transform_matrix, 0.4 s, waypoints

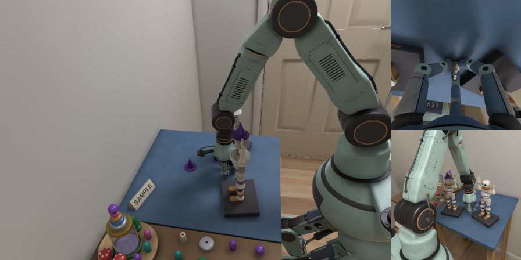R 353 -6 816, -4 -8 -100, -9 -99 8, 14, tips 0 -16 146, 13 8 146, -12 6 146. Base. Camera 241 736 1549, 23 -78 -59, -97 -23 -8
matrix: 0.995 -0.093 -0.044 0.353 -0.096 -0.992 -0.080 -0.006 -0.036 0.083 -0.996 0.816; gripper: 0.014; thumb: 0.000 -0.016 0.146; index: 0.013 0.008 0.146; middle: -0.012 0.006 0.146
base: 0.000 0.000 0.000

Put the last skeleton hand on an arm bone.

matrix: 0.995 -0.093 -0.044 0.356 -0.096 -0.992 -0.081 -0.008 -0.036 0.085 -0.996 0.833; gripper: 0.000; thumb: 0.000 -0.013 0.145; index: 0.008 0.005 0.143; middle: -0.007 0.004 0.144
